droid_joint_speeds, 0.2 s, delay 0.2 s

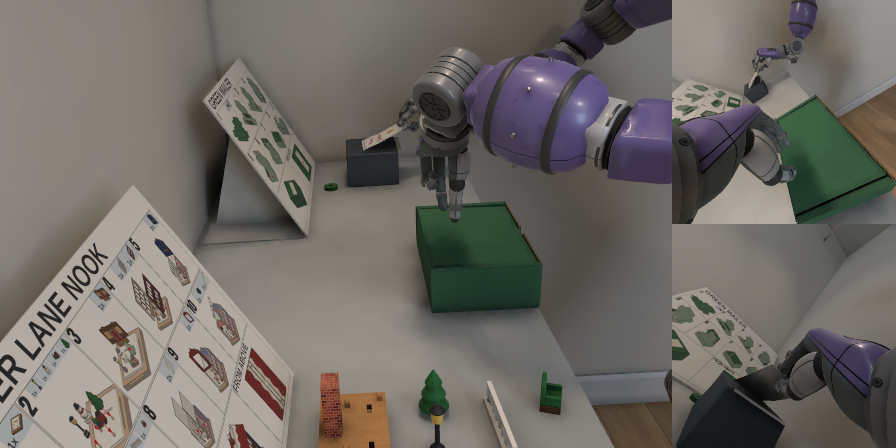R joints 75 72 -95 80 -70 -63 155, 575 -502 901, 88 -25 -41, 42 -1 91, 0, tips 15 39 124, 23 50 125, 6 50 125, -10 40 62. L joints 91 21 -58 70 89 -78 -49, 561 11 914, -3 -1 -100, -2 100 0, 28, tips 15 -25 124, 24 -69 125, 6 -69 125, -10 -41 66. Torso joints 422. Base. Camera 707 864 1273, 2 -92 -40, -100 1 -7

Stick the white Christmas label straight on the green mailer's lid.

[0.07, 0.21, 0.13, 0.57, 0.24, 0.05, -0.47, 1.00, 0.000, 0.000, 0.000, 0.000, 0.000, 0.000, 0.000, 0.000, 0.000, 0.000, 0.003, -0.007, 0.00, 0.00, 0.00, -0.01, 0.00, 0.00, -0.01, 0.70, 0.000, 0.000, 0.000, 0.000, 0.000, 0.000, 0.000, 0.000, 0.000, 0.000, 0.000, 0.000, 0.000, 0.000, 0.000, 0.00]
